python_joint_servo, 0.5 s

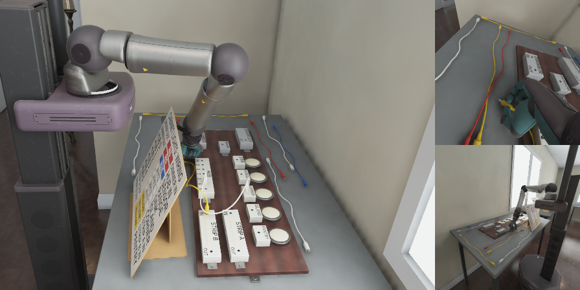R joints 15 91 37 109 31 -10 -107, 297 241 798, -30 -2 -95, 31 94 -12, 1, tips 18 35 106, 19 57 107, 7 43 65, -9 40 58, -21 40 53. Torso joints 856. Base. Camera 259 -981 1510, 12 88 -46, 99 -11 6
arm.servo_j([0.262, 1.580, 0.650, 1.910, 0.541, -0.182, -1.873])
arm.gripper.move(0.001)
arm.move_thumb(0.018, 0.035, 0.106)
arm.move_index(0.019, 0.057, 0.107)
arm.move_middle(0.007, 0.043, 0.065)
arm.move_ring(-0.009, 0.040, 0.058)
arm.move_little(-0.021, 0.040, 0.053)
torso.move(0.856)
base.move(0.000, 0.000, 0.000)

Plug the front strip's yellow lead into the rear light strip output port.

arm.servo_j([0.222, 1.499, 0.676, 1.942, 0.648, -0.248, -1.780])
arm.gripper.move(0.000)
arm.move_thumb(0.018, 0.039, 0.103)
arm.move_index(0.020, 0.051, 0.104)
arm.move_middle(0.007, 0.045, 0.063)
arm.move_ring(-0.010, 0.042, 0.056)
arm.move_little(-0.021, 0.041, 0.051)
